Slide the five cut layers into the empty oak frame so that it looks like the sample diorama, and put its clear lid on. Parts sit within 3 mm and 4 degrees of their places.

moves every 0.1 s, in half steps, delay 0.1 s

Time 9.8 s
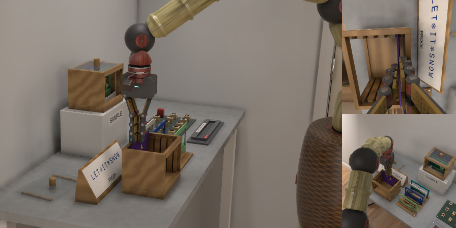C517 R482626626501600501405501530002e572504643

hold
R503496502500500500510
R503496502500500500503
R503486502
R505468506
R508452523
R516452546
R522466572
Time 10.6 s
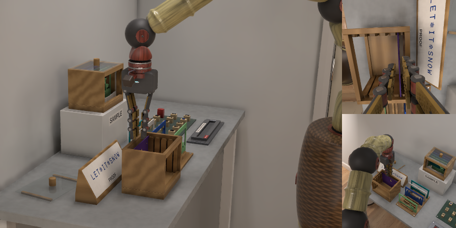C517 R482622628501600501405501530013e574502644

R527482589
R529492600
R530496603500500500500
R530496603
R530496603
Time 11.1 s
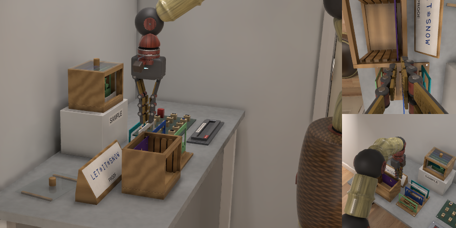C517 R488618649501600500405501530008e579496654

R529500597
R526504588
R522514568500502500500
R517522549
R511522530502500501500
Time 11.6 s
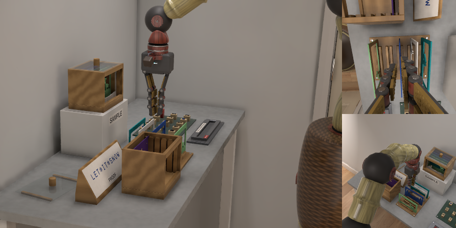C517 R494619672501600500405501531008e583494664

R507512515
hold
hold
hold
hold
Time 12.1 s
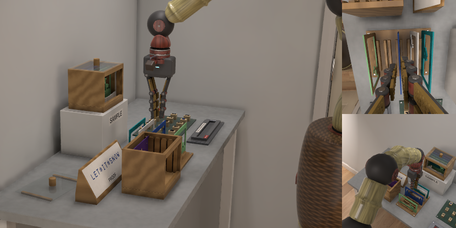C517 R495623676500600500405500531008e582495666

hold
R504496501
hold
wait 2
R502514501500500500509
R502530501
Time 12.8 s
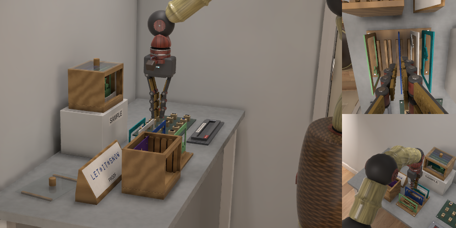C517 R495623676500600501405500531008e582495666

R502540501
R502534501
R504528501499500502500
R507522500
hold
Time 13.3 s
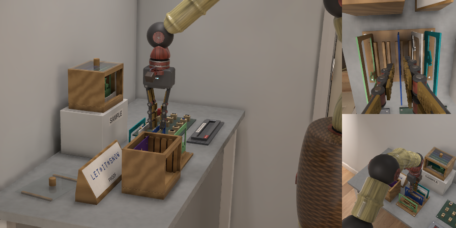C517 R495632676500600500405500531017e579498666

R504502501
hold
hold
R502496501500500500483
hold
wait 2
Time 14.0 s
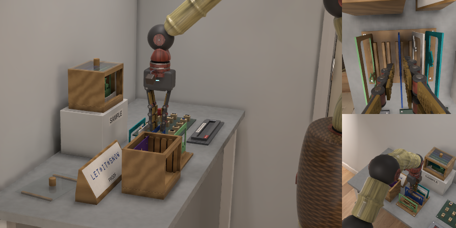C517 R495633676500600500405500531017e578499666

hold
hold
R504486501
R504470501
R503448500
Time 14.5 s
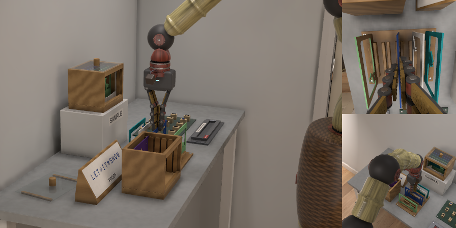C517 R495633676500600500405500531002e578499666

R502432501
R502420501
R502408501
R503398500
R502390497
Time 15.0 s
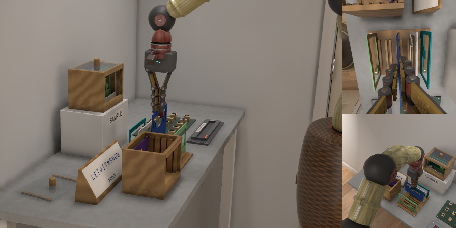C517 R495616676500600500405500531002e585492665

R499400477
R492424443
R487456412
R484480395
R484494392
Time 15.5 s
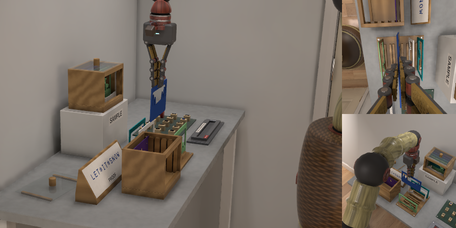C517 R493595666500600500405500531002e591486660

R484494392
R487496399
R488496407
R488498417
R491500427
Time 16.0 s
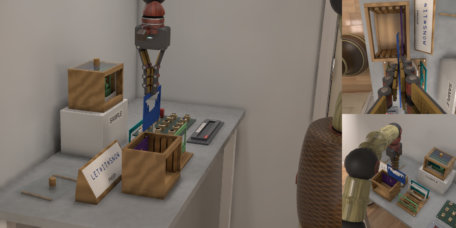C517 R489595639500600501405500530002e587489650

R493506441
R494510456
R497510473
R501506488
R504500498
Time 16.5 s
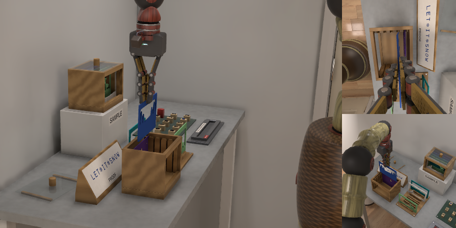C517 R486598625500600500405500531002e584492644

hold
hold
hold
R502504501500498500500
R502512501500498497500
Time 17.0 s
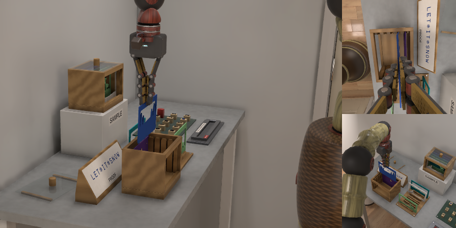C517 R487598625500600500405500530002e584492644

R502520501
R502522501
R503526502
R503528502
R503540502
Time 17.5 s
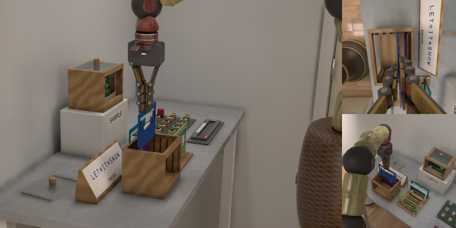C517 R486605625502600500405502530002e581494644

R504550501
R504564501
R503568500
R503570502
R503562502
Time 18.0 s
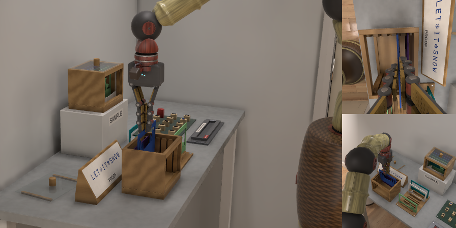C517 R486620625502600500405502530002e577499643

R503546502
R504532501
R503518500
R503508500
hold
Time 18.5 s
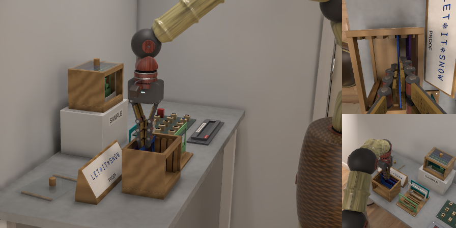C517 R486630625501600500405501530002e573503643

R503498502
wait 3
R503496500500500500510
R503496500500500500503
R504484501
R504466501
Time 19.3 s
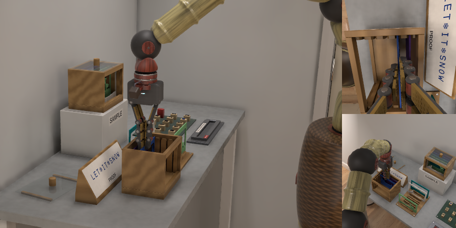C517 R486631625502600500405502530002e573504642

R503446510
R500436524
R497444549
R491462577
R487482597500500500500
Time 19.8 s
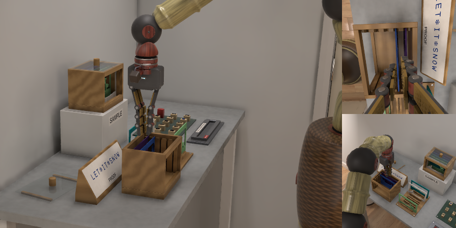C517 R486619629501600500405501530008e577499645

R486492605
R487496607502500501500
R487494607
R488494605
R488496605502502501500
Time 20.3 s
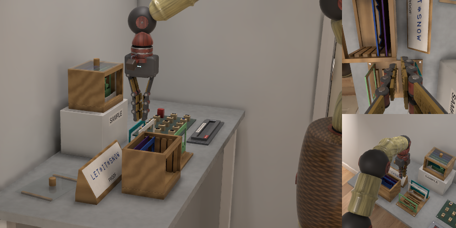C517 R482618654501600500405501530008e575499656

R489502598
R488506588
R492512569
R497522549
R501522530500500503500
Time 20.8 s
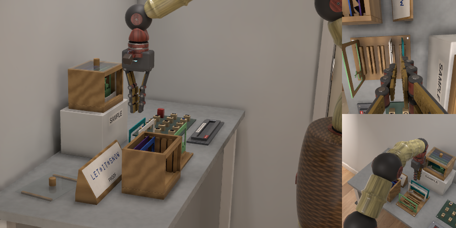C517 R478619677501600500405501531008e572503667

R502512514
hold
hold
R500512500500500500509
R499530502500498500500
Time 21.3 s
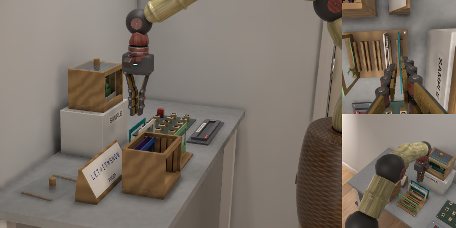C517 R478622681500600500405500531008e571504668

R500542503
R502536501
R504528501
R507520500
R507512500
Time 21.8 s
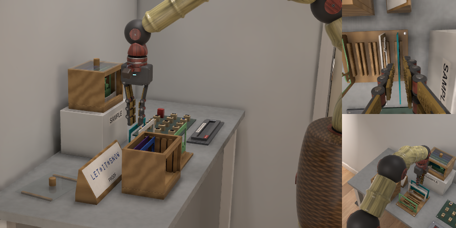C517 R477631681500600500405500530017e568508669

hold
hold
hold
R502496501500500500483
hold
hold
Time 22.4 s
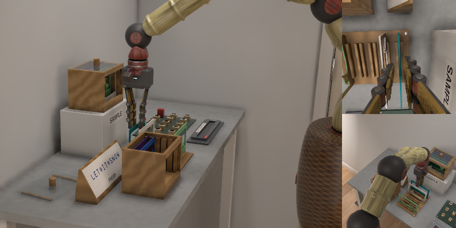C517 R477633681500600500405500530017e568509669

R504496501
hold
hold
hold
hold
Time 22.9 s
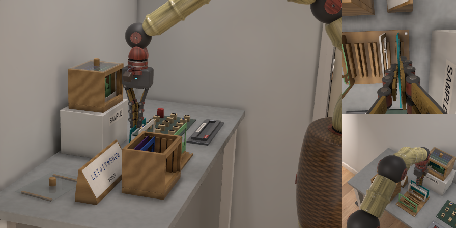C517 R477633681500600500405500530003e568509669

hold
hold
R503492502
R503476502
R503454500
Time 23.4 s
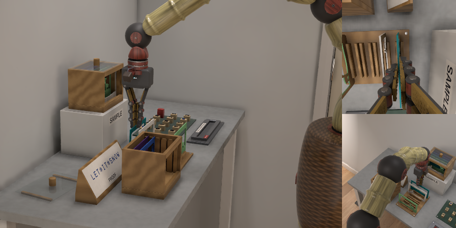C517 R477633681500600500405500530002e568509669

R503432500
R504418501
R503404502
R503394500
R504388491
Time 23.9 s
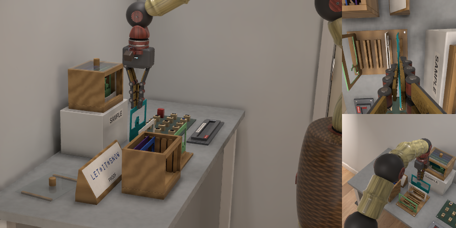C517 R478612681500600500405500530002e575500668

R509392474
R518420441
R524452409
R529482388
R528492382
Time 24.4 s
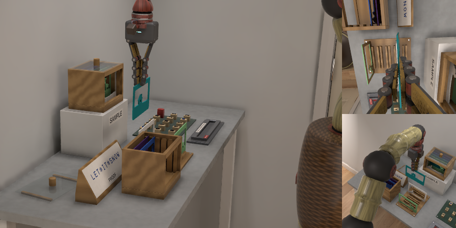C517 R481595664500600501405500530002e582492660

R529498385
R528496389
R529496395
R527496404
R525500414
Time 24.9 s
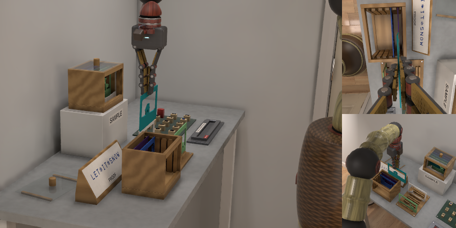C517 R487595639500600501405500530002e586490651

R521504426
R515508445
R511510461
R508510479
hold
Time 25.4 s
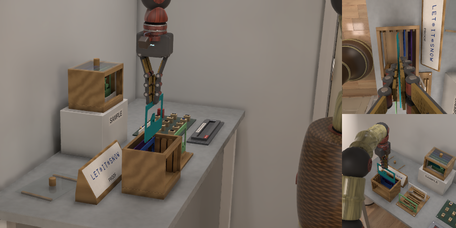C517 R491598624500600500405500530002e588489645

hold
R503496502
hold
hold
R502504501
R502512501501500498500
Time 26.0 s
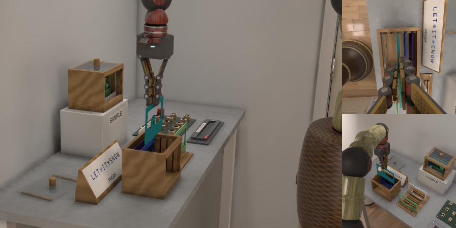C517 R491598623500600500405500530002e588490644

R502520501
R502522501
R503526502
R503528502
R503538502
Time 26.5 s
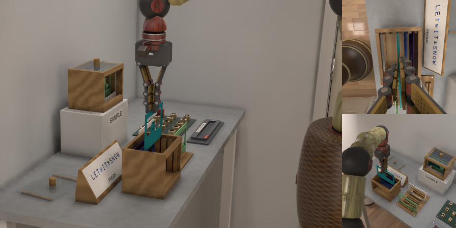C517 R491605623501600501405501530002e585492643

R504550501
R504564501
R503570502
R503570502
R502562501
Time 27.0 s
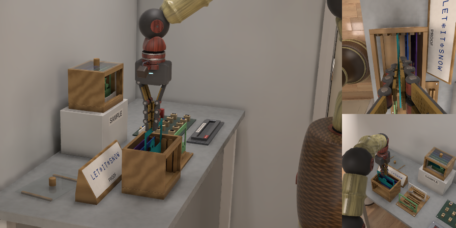C517 R491618623501600501405501530002e581497643

R503548500499500502500
R504532501
R503516502
R503508502
hold
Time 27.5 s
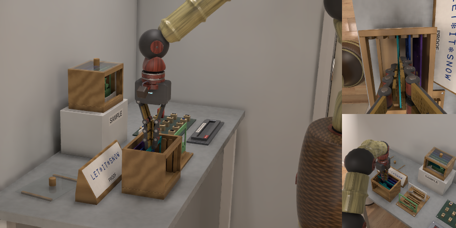C517 R491630623501600500405500530002e577501642

hold
hold
R503496500500500500510
R503496500500500500503
R504494501
R503474502
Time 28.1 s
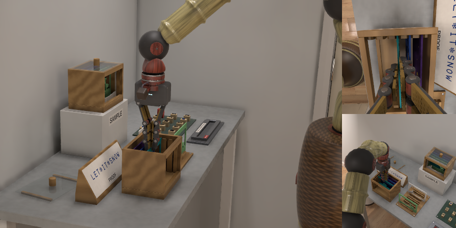C517 R491631623501600500405501530002e576501642

R505452506
R510436520
R521438540
R532454568
R542474589
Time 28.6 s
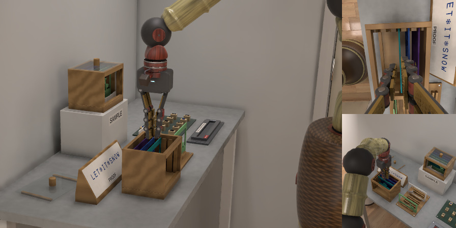C517 R493621627501600500405500530008e581496644

R548490604
R547496606
R548498604
R548498601502502501500
R545500592
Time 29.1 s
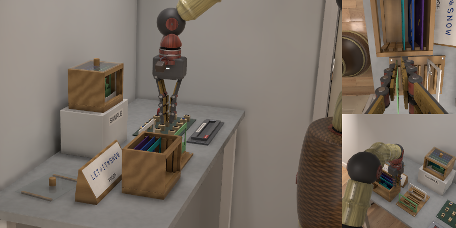C517 R503618651501600500405501530008e591489655

R540506581
R530520561
R520528544
R511520523
hold
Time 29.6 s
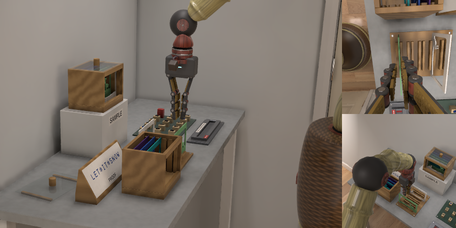C517 R511622669500600500405500531008e595488662

Re484500501
hold
hold
hold
R502514501500498500509
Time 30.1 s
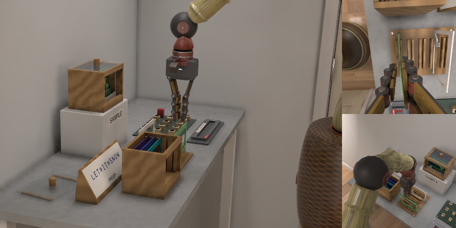C517 R512623670500600500405500531008e594487663

R500530503
R502540501
R500536503
R504530501
R507522500
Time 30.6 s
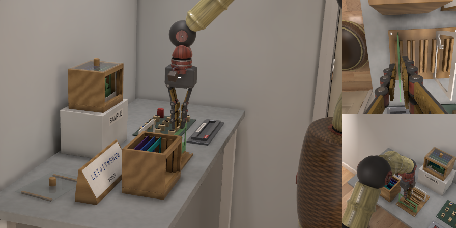C517 R511631671500600500405500530015e589491663

hold
R504502501
hold
hold
R502496501499500502483
hold
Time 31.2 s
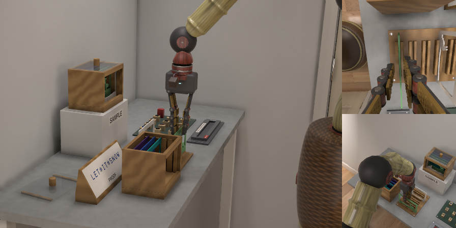C517 R512633670500600501405500530017e589492663

R504496501
hold
hold
R502496501
hold
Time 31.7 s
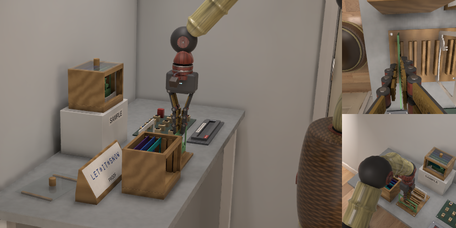C517 R512633670500600500405500530003e589492663

hold
hold
hold
R502486501
R502468501
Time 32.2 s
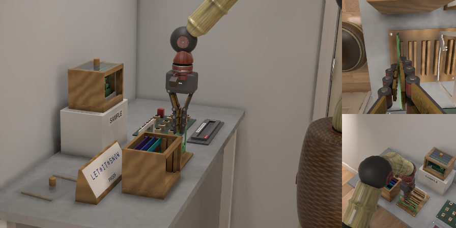C517 R512633670500600500405500530002e589492663

R503448502
R504434501
R504422501
R502408501
R503400500
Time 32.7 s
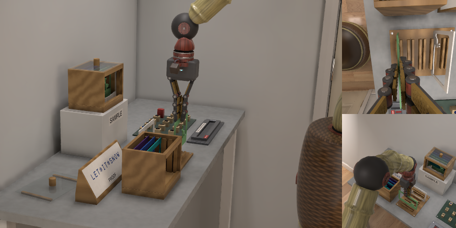C517 R512621670499600500405499530002e596487663

R501392498
R495402476
R483422446
R475454415
R467478399
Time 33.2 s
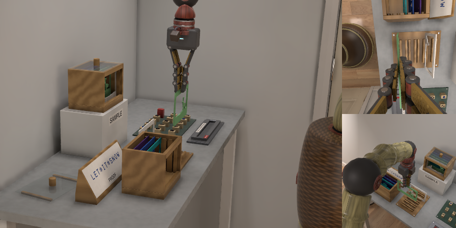C517 R510596663499600500405499530002e604480658

R469494396
R468496398
R471496403
R474496410
R479500420
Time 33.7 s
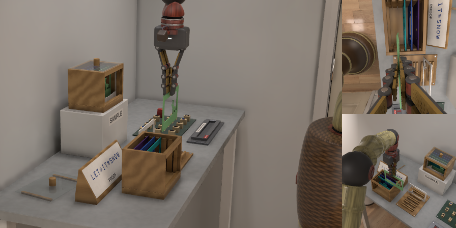C517 R501595638500600501405500530002e597484650

R480502432
R484506444
R489510457
R494510474
R498506489
